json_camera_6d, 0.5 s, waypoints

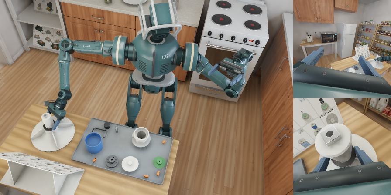R -591 162 1537, -49 85 17, -75 -52 41, 76. L 349 -93 1177, -70 56 -43, -70 -44 56, 110. Base. Camera 1394, 4 -65 -76
{"right": {"position": [-0.591, 0.162, 1.537], "rotation": [-0.438, -0.073, -0.896, -0.752, -0.516, 0.410], "gripper": 0.076}, "left": {"position": [0.349, -0.093, 1.177], "rotation": [-0.129, -0.700, -0.703, -0.700, -0.438, 0.564], "gripper": 0.110}, "base": [0.000, 0.000, 0.000]}

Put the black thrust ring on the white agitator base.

{"right": {"position": [-0.590, 0.163, 1.538], "rotation": [-0.438, -0.069, -0.896, -0.752, -0.519, 0.407], "gripper": 0.108}, "left": {"position": [0.349, -0.092, 1.177], "rotation": [-0.129, -0.699, -0.703, -0.700, -0.438, 0.564], "gripper": 0.110}, "base": [0.000, 0.000, 0.000]}
